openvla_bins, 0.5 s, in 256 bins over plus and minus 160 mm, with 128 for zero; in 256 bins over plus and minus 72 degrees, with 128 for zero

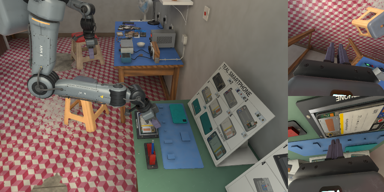R 63 136 991, 47 69 56, -12 -57 81, 2. L -342 -260 1360, -3 82 57, -31 -55 77, 15. Base. Camera 721, 3 -82 -58

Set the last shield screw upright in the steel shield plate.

106 140 109 119 71 103 35 128 128 128 128 128 128 40 128 128 128
